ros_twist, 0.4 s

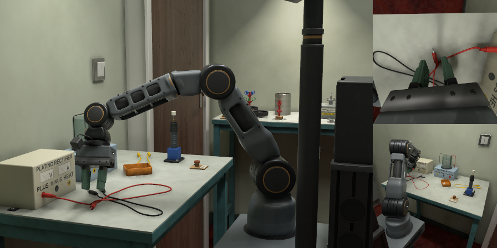R 485 271 60, -10 39 -92, 97 23 -1, 30. Base. Camera -194 1319 416, 36 -92 -16, -93 -36 -1

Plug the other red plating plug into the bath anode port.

twist: {linear: {x: -0.001, y: 0.003, z: -0.097}, angular: {x: 0.00, y: 0.00, z: 0.16}}
gripper: {position: 0.030}
cmd_vel: {linear: {x: 0.000, y: 0.000}, angular: {z: 0.000}}
